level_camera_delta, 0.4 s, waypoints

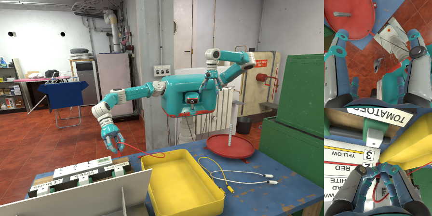R -212 413 691, 41 75 -52, 89 -46 4, 3, tips 0 -1 120, 6 0 122, 0 15 121, -14 0 121. L 298 231 1081, 0 100 0, -96 0 -28, 126, tips 0 73 123, 73 0 123, 0 -73 123, -73 0 123. Base. Camera 569, -1 30 95, 100 3 0

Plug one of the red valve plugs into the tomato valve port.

R499519499500500499497t500518486i468500471m500471478r529500478 L500500500 B500500500
